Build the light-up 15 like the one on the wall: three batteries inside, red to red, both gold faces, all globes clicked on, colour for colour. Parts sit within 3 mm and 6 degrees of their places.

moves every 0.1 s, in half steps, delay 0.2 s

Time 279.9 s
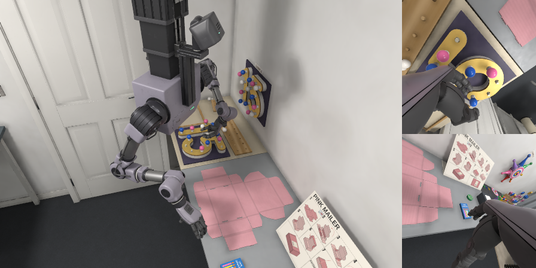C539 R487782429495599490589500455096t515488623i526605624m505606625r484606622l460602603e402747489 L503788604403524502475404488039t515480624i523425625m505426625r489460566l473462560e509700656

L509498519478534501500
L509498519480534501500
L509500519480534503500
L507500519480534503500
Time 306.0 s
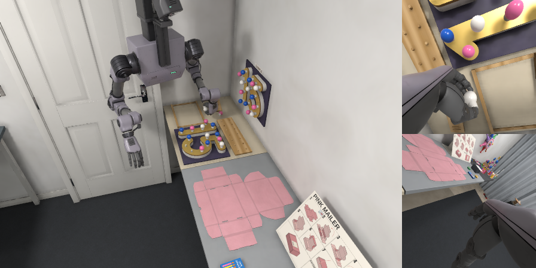C539 R405782539490599494555500416096t515488623i526605624m505606625r484606622l460602603e363747634 L507795681455550574457415531031t515477624i523430625m505431625r488457556l472460550e482729722

L505486475505470475500
L505490475505470477500
L505492477503468475500
L503492479503466475500
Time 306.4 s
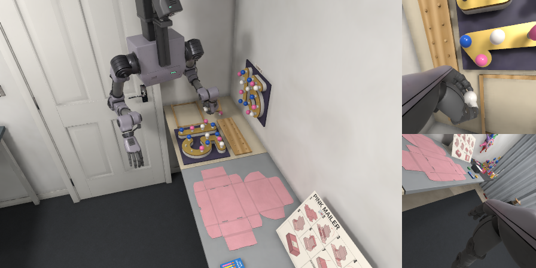C539 R406782539490599494555500416096t515488623i526605624m505606625r484606622l460602603e363747634 L508792676449557565437424517031t515477624i523430625m505431625r488457556l472460550e475733717

L503494481503466477500
L503498481503468479500
L504502483503466477500
L502506488505466477500
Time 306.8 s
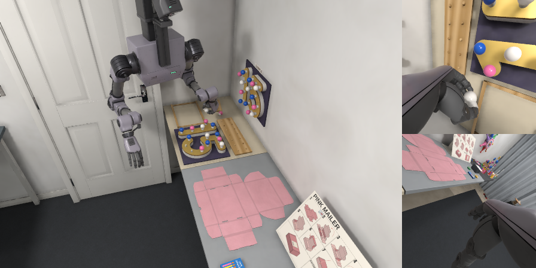C539 R406782539490599494555500416096t515488623i526605624m505606625r484606622l460602603e363747634 L508791672445564554425434501031t515477624i523430625m505431625r488457556l472460550e471735713

L503508490505468477500
L505510493505468477500
L506512497505468475500
L507516503507468475500
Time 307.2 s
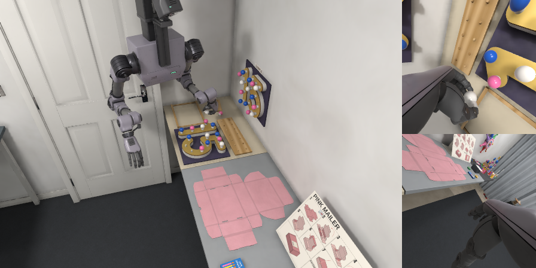C539 R406782539490599494555500416096t515488623i526605624m505606625r484606622l460602603e363747634 L509793668445573541417449478031t515477624i523430625m505431625r488457556l472460550e465738707

L505520507507470475500
L507522509506472473500
L506522515508472471500
L507526519508472471500
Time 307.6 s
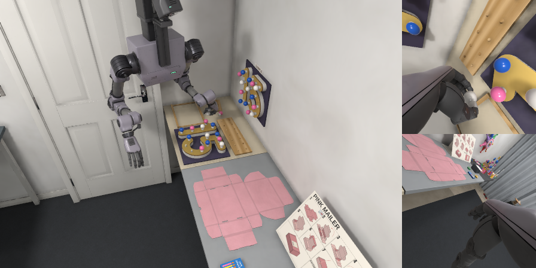C539 R406782539490599494555500416096t515488623i526605624m505606625r484606622l460602603e363747634 L511797669451581533416466457031t515477624i523430625m505431625r488457556l472460550e461738705

L507530523508474469500
L510532527508476469500
L508540531508478469500
L509548533507480467500
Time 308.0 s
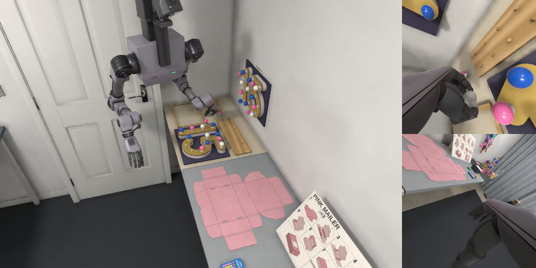C539 R406782539490599494555500416096t515488623i526605624m505606625r484606622l460602603e363747634 L513803673464588529421487441031t515477624i523430625m505431625r488457556l472460550e458737704

L504550530506484471500
L501544522503490479500
L502536514500494488500
L503528508
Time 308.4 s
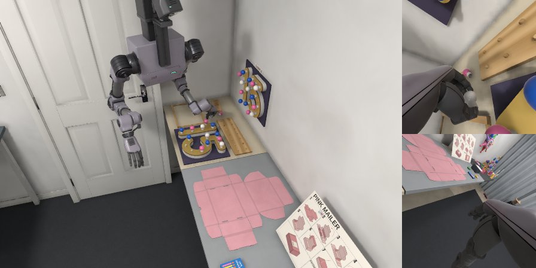C539 R406782539490599494555500416096t515488623i526605624m505606625r484606622l460602603e363747634 L515812679477593529427503432031t515477624i523430625m505431625r488457556l472460550e457736704

L501518504500500498500
L500510500
L500504500t500483496m500508498
hold
